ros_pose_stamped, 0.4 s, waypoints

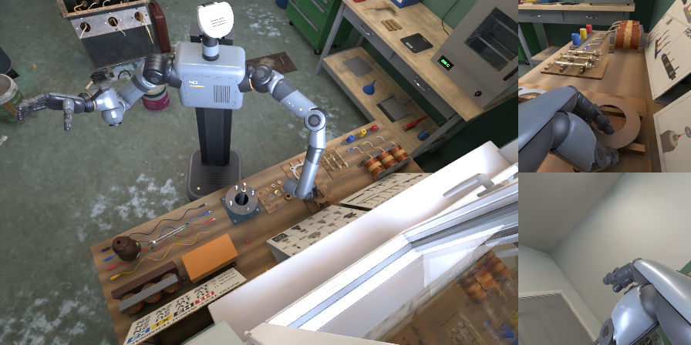R 453 -461 629, 98 -8 17, -15 -89 43, 96, tips 17 -13 122, 29 106 123, 6 107 125, -18 107 121. L 444 547 28, 36 44 -82, 83 -56 6, 7, tips 16 -29 124, 25 -60 126, 6 -44 68, -13 -40 60. Base. Camera 987 66 1344, -46 13 -88, 4 99 12
right_pose: {position: {x: 0.4530, y: -0.4609, z: 0.6294}, orientation: {x: 0.632, y: 0.119, z: 0.738, w: 0.203}}
right_gripper: {position: 0.0960}
right_thumb: {thumb_x: 0.0168, thumb_y: -0.0127, thumb_z: 0.1219}
right_index: {index_x: 0.0291, index_y: 0.1060, index_z: 0.1235}
right_middle: {middle_x: 0.0056, middle_y: 0.1070, middle_z: 0.1246}
right_ring: {ring_x: -0.0180, ring_y: 0.1068, ring_z: 0.1211}
left_pose: {position: {x: 0.4442, y: 0.5469, z: 0.0281}, orientation: {x: -0.839, y: -0.456, z: -0.275, w: 0.115}}
left_gripper: {position: 0.0066}
left_thumb: {thumb_x: 0.0164, thumb_y: -0.0291, thumb_z: 0.1239}
left_index: {index_x: 0.0247, index_y: -0.0604, index_z: 0.1259}
left_middle: {middle_x: 0.0056, middle_y: -0.0439, middle_z: 0.0681}
left_ring: {ring_x: -0.0132, ring_y: -0.0403, ring_z: 0.0602}
base: {forward: 0.0000, left: 0.0000, turn_left: 0.000}

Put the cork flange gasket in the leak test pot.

right_pose: {position: {x: 0.4527, y: -0.4612, z: 0.6294}, orientation: {x: 0.632, y: 0.119, z: 0.738, w: 0.203}}
left_pose: {position: {x: 0.4435, y: 0.5475, z: 0.0535}, orientation: {x: -0.839, y: -0.456, z: -0.275, w: 0.115}}
left_gripper: {position: 0.0000}
left_thumb: {thumb_x: 0.0177, thumb_y: -0.0360, thumb_z: 0.1225}
left_index: {index_x: 0.0237, index_y: -0.0533, index_z: 0.1229}
left_middle: {middle_x: 0.0056, middle_y: -0.0439, middle_z: 0.0665}
left_ring: {ring_x: -0.0132, ring_y: -0.0413, ring_z: 0.0596}
